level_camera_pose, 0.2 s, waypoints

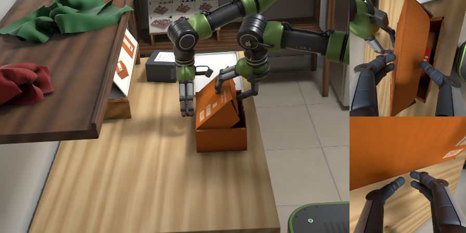R -31 852 1420, -2 87 -50, -3 -50 -87, 11, tips 0 -15 145, 12 13 147, -12 13 147. L 99 776 1385, -53 78 32, 83 55 4, 52, tips 0 35 145, 12 -33 146, -12 -35 147. Base. Camera 912, -4 52 85, 100 8 0
R492713605498587450497450413011t500500500i500500500m500500500 L525694596447578532583555504052t500500500i500500500m500500500 B500500500

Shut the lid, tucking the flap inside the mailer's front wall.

L526698596448579532585553504048t500499500m500503500
